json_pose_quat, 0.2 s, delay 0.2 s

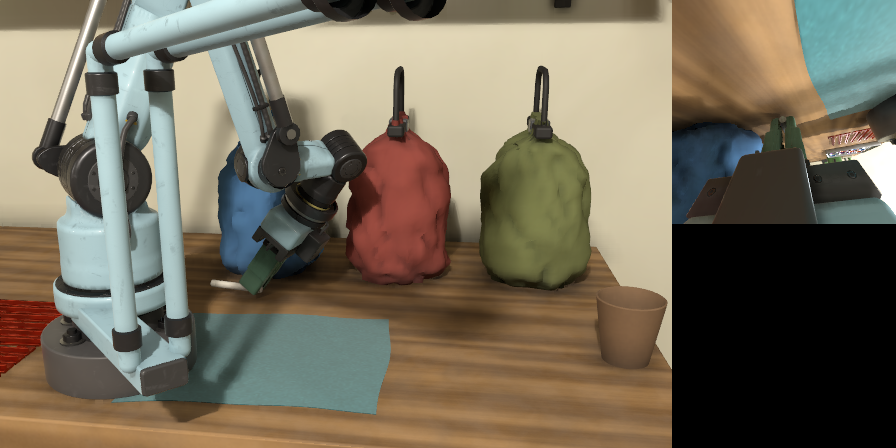R 211 79 907, -31 50 -81, -85 -52 0, 9. Camera -223 -713 1234, 56 78 -27, 81 -58 -1
{"arm": {"position": [0.211, 0.079, 0.907], "rotation": [0.151, -0.829, 0.467, 0.270], "gripper": 0.009}}

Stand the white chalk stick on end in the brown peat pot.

{"arm": {"position": [0.226, 0.050, 0.966], "rotation": [0.095, -0.850, 0.490, 0.169], "gripper": 0.008}}
